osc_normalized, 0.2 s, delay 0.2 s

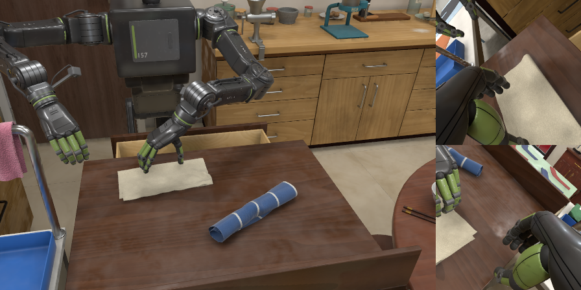R 543 -236 926, 0 18 -98, 90 43 8, 36, tips 15 21 124, 21 72 125, 4 72 126, -13 73 122, -27 75 109. L 528 -25 856, 6 -1 -100, -7 100 -1, 84, tips 15 3 124, 21 -96 125, 4 -96 126, -13 -97 122, -28 -97 106. Base. Camera 1435 -62 1496, -82 18 -54, 20 98 1

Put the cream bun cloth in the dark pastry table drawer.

[0.000, 0.000, 0.000, 0.000, 0.000, 0.000, 0.25, 0.000, 0.000, 0.000, 0.000, 0.000, 0.000, 0.000, 0.000, 0.000, 0.000, 0.000, 0.000, 0.000, 0.000, 0.000, -0.005, -0.006, -0.028, -0.012, 0.003, 0.014, -0.74, 0.000, 0.000, 0.000, 0.000, 0.000, 0.000, 0.000, 0.000, 0.000, 0.000, 0.000, 0.000, 0.000, 0.000, 0.000, 0.000, 0.000, 0.000]
